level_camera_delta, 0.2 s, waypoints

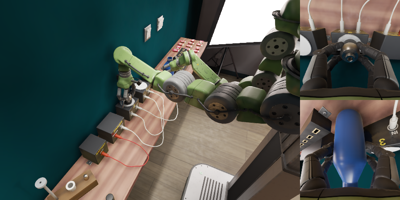R 143 662 1037, -35 71 61, -87 0 -50, 70, tips 19 -44 146, 18 42 147, -18 42 147, -18 -43 147. L -115 636 712, 0 100 0, -40 0 -92, 28, tips 20 22 146, 18 -22 146, -18 -22 146, -18 23 146. Base. Camera 766, 1 68 74, 100 -2 0

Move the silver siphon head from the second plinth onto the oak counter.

R500497500500500500486t500527494i500460488m500460488r500542488 L501497499500500500485t499474488i500538481m500537481r500462481 B500500500
